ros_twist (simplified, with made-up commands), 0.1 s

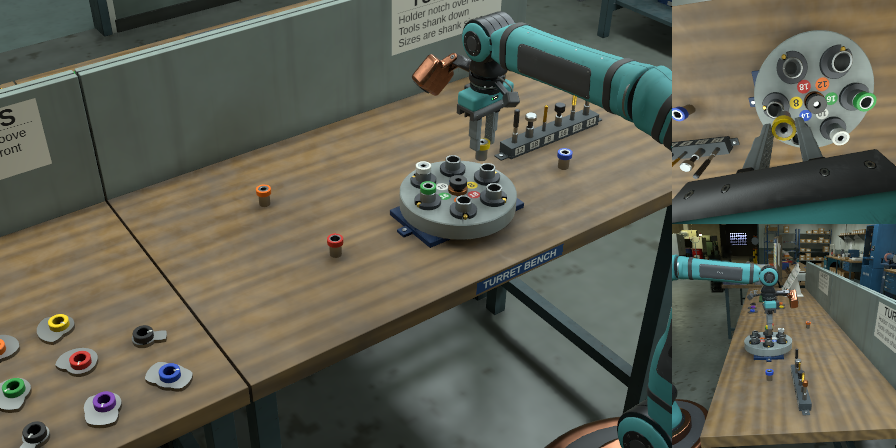R 604 50 148, 0 1 -100, -18 98 1, 31. Base. Camera -675 1038 1102, 72 -37 -59, -47 -88 -3

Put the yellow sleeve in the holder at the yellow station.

twist: {linear: {x: 0.000, y: -0.016, z: -0.049}, angular: {x: 0.00, y: 0.00, z: 0.00}}
gripper: {position: 0.000}
cmd_vel: {linear: {x: 0.000, y: 0.000}, angular: {z: 0.00}}
